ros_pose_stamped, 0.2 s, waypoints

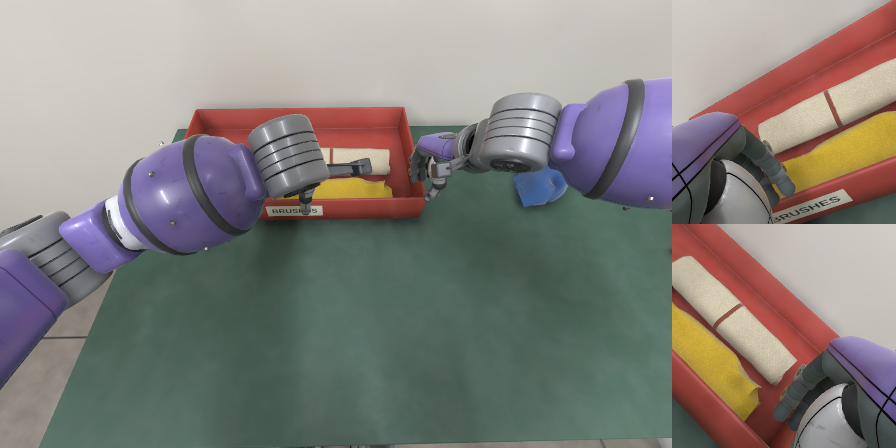R 500 -160 138, 0 0 -100, 97 26 1, 31, tips 15 24 124, 21 70 125, 4 70 125, -12 71 122. L 470 60 138, 0 -1 -100, -97 -26 0, 32, tips 15 -23 124, 21 -70 125, 4 -70 125, -13 -71 122. Base. Head 0 56. Camera 138 1 546, 56 0 -83, 0 -100 0
right_pose: {position: {x: 0.5001, y: -0.1597, z: 0.1379}, orientation: {x: 0.610, y: 0.792, z: 0.003, w: 0.000}}
right_gripper: {position: 0.0310}
right_thumb: {thumb_x: 0.0147, thumb_y: 0.0240, thumb_z: 0.1240}
right_index: {index_x: 0.0207, index_y: 0.0697, index_z: 0.1251}
right_middle: {middle_x: 0.0043, middle_y: 0.0702, middle_z: 0.1254}
right_ring: {ring_x: -0.0123, ring_y: 0.0707, ring_z: 0.1219}
left_pose: {position: {x: 0.4699, y: 0.0599, z: 0.1378}, orientation: {x: 0.793, y: -0.610, z: 0.002, w: 0.002}}
left_gripper: {position: 0.0319}
left_thumb: {thumb_x: 0.0150, thumb_y: -0.0234, thumb_z: 0.1242}
left_index: {index_x: 0.0212, index_y: -0.0703, index_z: 0.1254}
left_middle: {middle_x: 0.0038, middle_y: -0.0702, middle_z: 0.1252}
left_ring: {ring_x: -0.0130, ring_y: -0.0709, ring_z: 0.1220}
base: {forward: 0.0000, left: 0.0000, turn_left: 0.000}
head: {pan: 0.000, tilt: 0.977}

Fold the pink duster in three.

right_pose: {position: {x: 0.5002, y: -0.1601, z: 0.1377}, orientation: {x: 0.610, y: 0.792, z: 0.003, w: 0.000}}
right_gripper: {position: 0.0311}
right_thumb: {thumb_x: 0.0148, thumb_y: 0.0243, thumb_z: 0.1240}
right_index: {index_x: 0.0207, index_y: 0.0693, index_z: 0.1250}
right_middle: {middle_x: 0.0043, middle_y: 0.0698, middle_z: 0.1254}
right_ring: {ring_x: -0.0122, ring_y: 0.0703, ring_z: 0.1218}
left_pose: {position: {x: 0.4700, y: 0.0596, z: 0.1376}, orientation: {x: 0.793, y: -0.610, z: 0.001, w: 0.002}}
left_thumb: {thumb_x: 0.0152, thumb_y: -0.0231, thumb_z: 0.1242}
left_index: {index_x: 0.0211, index_y: -0.0704, index_z: 0.1254}
left_middle: {middle_x: 0.0039, middle_y: -0.0702, middle_z: 0.1252}
left_ring: {ring_x: -0.0129, ring_y: -0.0710, ring_z: 0.1220}
base: {forward: -0.0018, left: -0.0112, turn_left: -0.006}
